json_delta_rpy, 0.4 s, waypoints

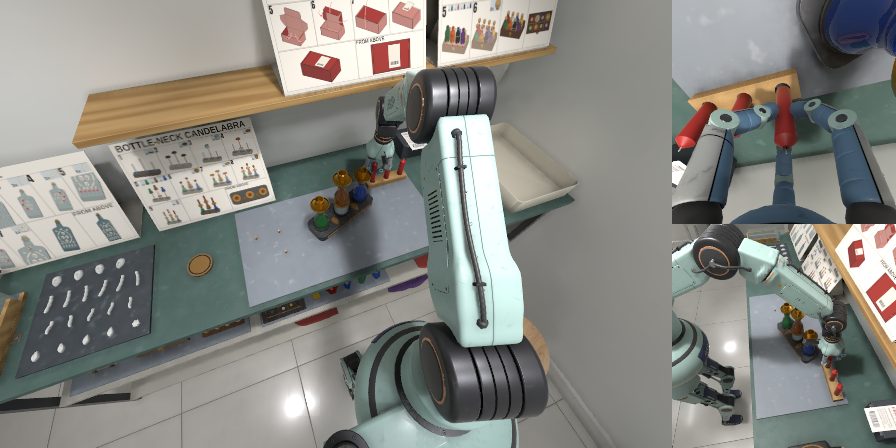R 610 -179 95, 11 0 -99, 70 71 8, 16, tips 0 -15 146, 14 8 146, -14 8 146. Base. Head -20 57. Camera 36 186 746, 51 -19 -84, -35 -94 0

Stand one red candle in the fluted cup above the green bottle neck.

{"arm": {"position": {"x": -18.7, "y": 43.9, "z": 122.8}, "rotation": {"roll": 0.0, "pitch": 0.0, "yaw": 9.3}, "grip": 0.00, "thumb": {"thumb_x": 0.0, "thumb_y": 11.9, "thumb_z": -6.0}, "index": {"index_x": -14.9, "index_y": -8.2, "index_z": -8.0}, "middle": {"middle_x": 14.8, "middle_y": -8.7, "middle_z": -7.9}}}
